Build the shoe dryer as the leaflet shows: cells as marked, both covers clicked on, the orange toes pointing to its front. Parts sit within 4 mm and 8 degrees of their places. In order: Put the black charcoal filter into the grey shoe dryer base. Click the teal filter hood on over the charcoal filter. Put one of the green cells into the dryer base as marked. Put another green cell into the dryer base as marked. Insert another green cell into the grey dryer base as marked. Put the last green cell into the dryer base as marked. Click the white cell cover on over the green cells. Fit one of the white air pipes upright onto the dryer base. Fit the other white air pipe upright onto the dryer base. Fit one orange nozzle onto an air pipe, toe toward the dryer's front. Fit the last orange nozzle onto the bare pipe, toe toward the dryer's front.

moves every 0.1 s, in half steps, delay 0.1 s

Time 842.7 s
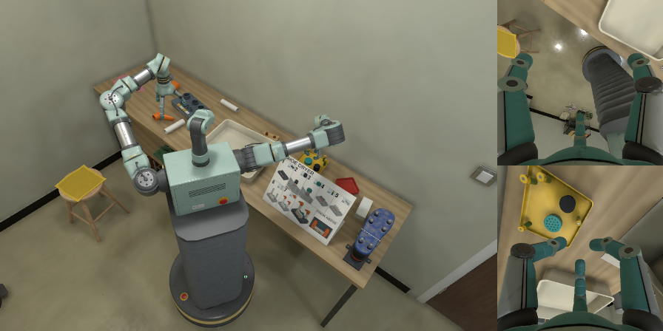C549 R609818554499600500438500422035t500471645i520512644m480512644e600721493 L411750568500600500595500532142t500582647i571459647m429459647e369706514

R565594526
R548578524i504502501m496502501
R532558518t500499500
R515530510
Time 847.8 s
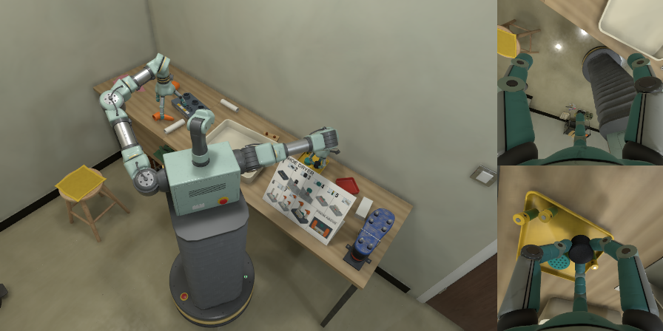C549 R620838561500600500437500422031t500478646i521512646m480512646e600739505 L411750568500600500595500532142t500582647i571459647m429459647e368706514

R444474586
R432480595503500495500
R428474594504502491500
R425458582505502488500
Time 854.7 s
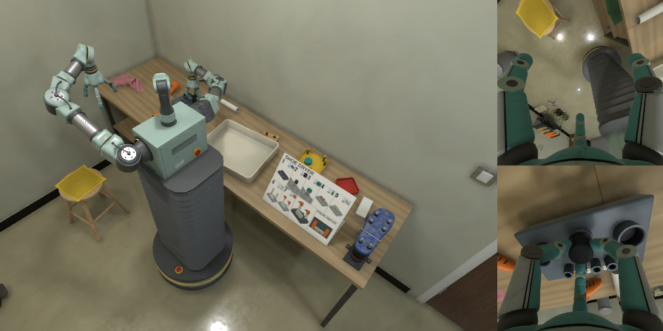C549 R425830697501600501492501400031t500478646i521512646m480512646e470769643 L324750583500600500566500575142t500582647i571459647m429459647e314706514

R501522496
R501522496
R501524496
R501526496t500522489i469484480m529485483
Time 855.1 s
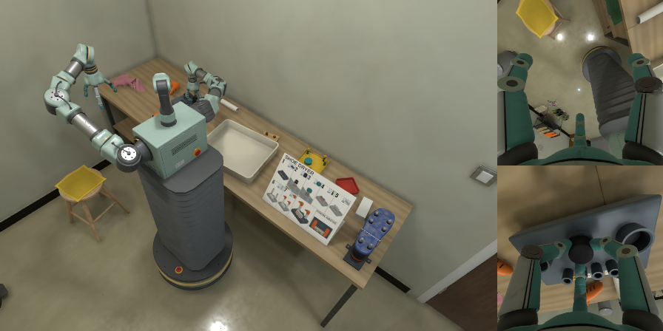C549 R425834697501600501491501400031t500478646i521512646m480512646e470771642 L324750582500600500566500575142t500582647i571459647m429459647e314706514

R501526496t500525487i466482477m532483480
R501524496t500527485i464481474m534482476 L501498498
Rt500528484i466480476m534480476
hold
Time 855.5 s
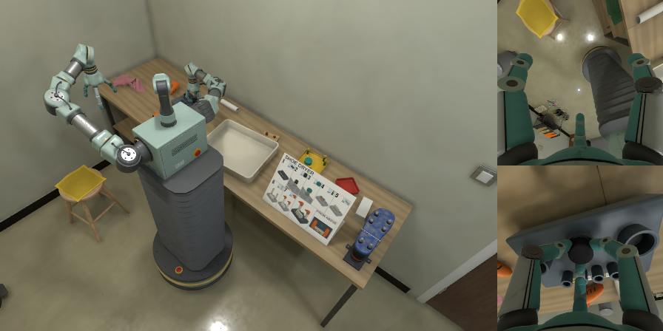C549 R424835697500600501491501400030t500478646i521512645m480512645e469772642 L324749582500600500566500575142t500582647i571459647m429459647e314706514

hold
hold
R503508497t500522489i473485484m526485484
R503496497t500508497i490494496m510494496
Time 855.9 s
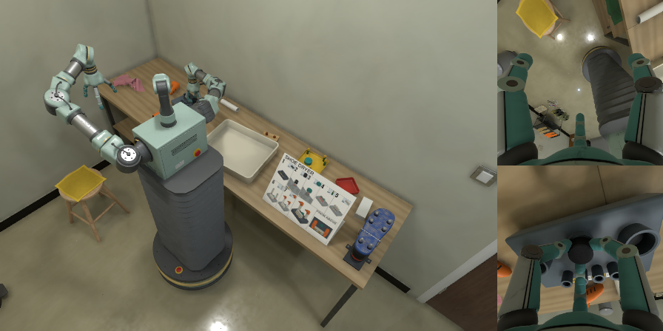C549 R424836697500600501491501400030t500477646i521511645m480512645e469772642 L324750582500600500566500575142t500582647i571459647m429459647e314706515

R503494497t500499500i500500501m500500501
Rt500498500i501501500m499501500
R503496497500500500500t500497500i502501500m498501500
Rt500496500i503501500m497502500
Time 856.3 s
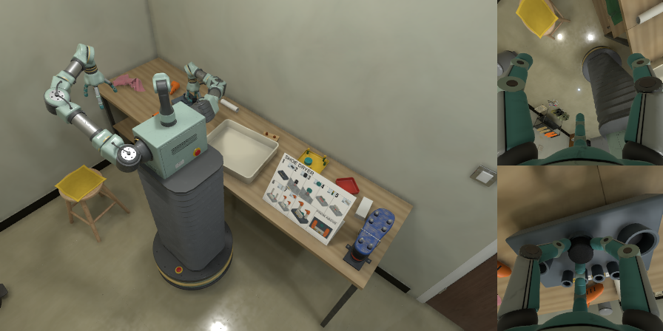C549 R424835697501600500491500400035t500475646i523513646m478513646e470771642 L324750583500600500566500575142t500582647i571459647m429459647e314706514

R501496496t500493500i506504500m494503500
Rm493504500
Ri503502500m496502500
R499494496i501501501m499501501
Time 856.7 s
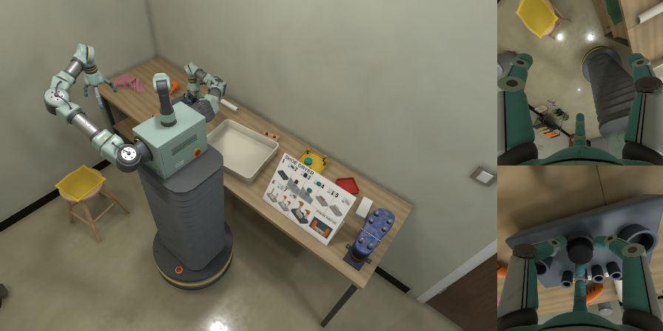C549 R425835697501600500491500400049t500468646i528516646m472516646e470771642 L324749583500600500566500575142t500582647i571459647m429459647e314706514

R501486496
R501474496
R503456497
R513442499504502501500
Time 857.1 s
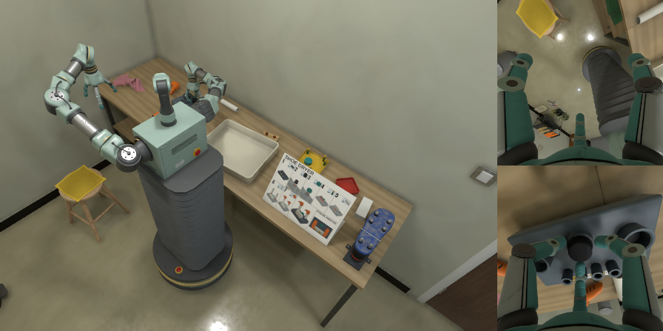C549 R424832697501600500491500400050t500468646i529517647m472517647e470770643 L324750583500600500566500575142t500582647i571459647m429459647e314706514

R549442502507508506500t500499500
R589448507512514511500
R619454511514518516500
R627452511516520517500
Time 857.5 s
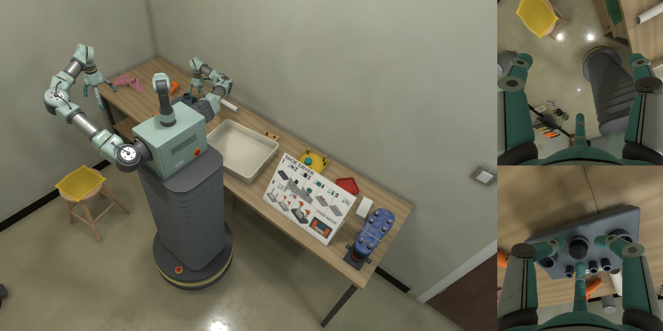C549 R437823698496600506485505401050t500467646i529517647m472517647e485765640 L323750583500600500566500575142t500582647i571459647m429459647e314706514

R622446509516518517500
R610444506516518517500
R588450504513514514500
R564462502508510510500
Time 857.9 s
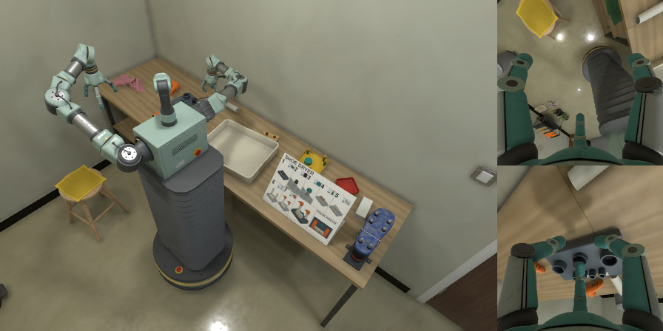C549 R454816701488598516474512404050t500467646i529517647m472517647e501758635 L324749583500600500566500575142t500582647i571459647m429459647e314706514

R535478501
R517490498
R505496497
hold
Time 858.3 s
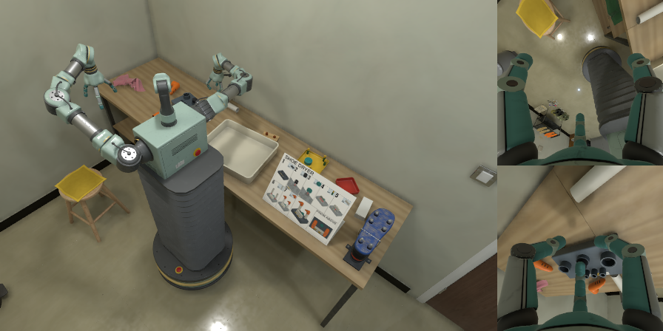C549 R460812701485597518471513405050t500467646i529517647m472517647e508752631 L324750583500600500566500575142t500582647i571459647m429459647e314706514

hold
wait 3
R502498494
hold
hold
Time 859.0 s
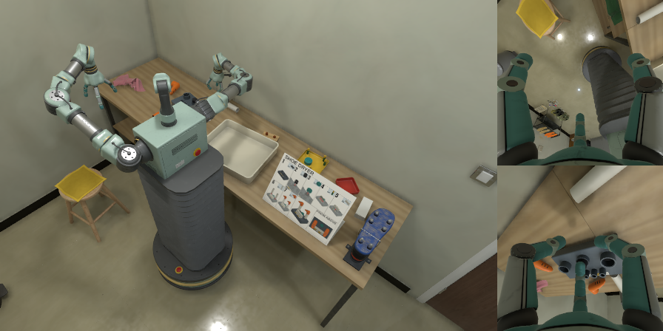C549 R461812701485597518471513405050t500467646i529517647m472517647e508752631 L324750583500600500566500575142t500582647i571459647m429459647e314706514

hold
R501496496 B499500499
B493504490
B481511474
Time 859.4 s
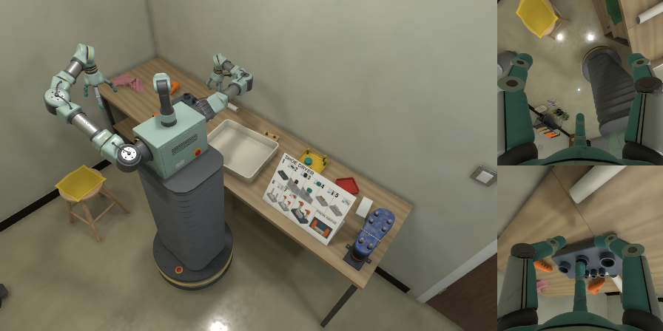C549 R463813700486597518470513405050t500467646i529517647m472517647e510752629 L324750583500600500567500574142t500582647i571459647m429459647e314706514

B467519456
B458524444
B453527438
R503494490502500500500 B454527438
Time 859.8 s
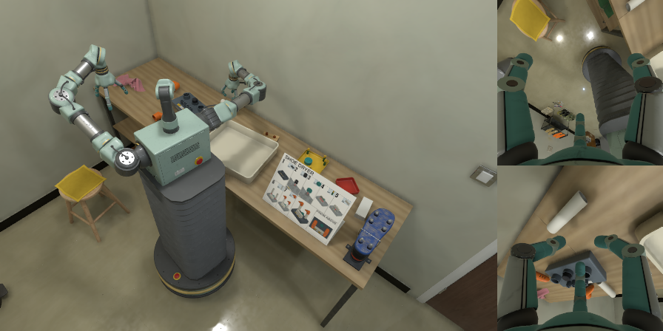C549 R498812674489597520456513411050t500467646i529517647m472517647e533751597 L343749579500600500577500563142t500582647i571459647m429459647e321706512

B460524445
B470518459
B484510477
B492502488
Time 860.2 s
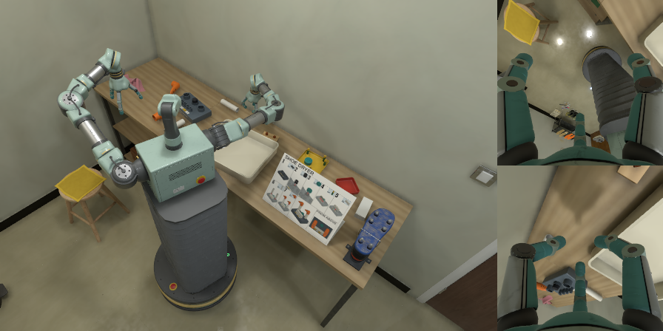C549 R522811648491597522445514417050t500467646i529517647m472517647e547753569 L357749573500600500585500553142t500582647i571459647m429459647e328706513

B489496481
B477491464
B466489448
B459488441
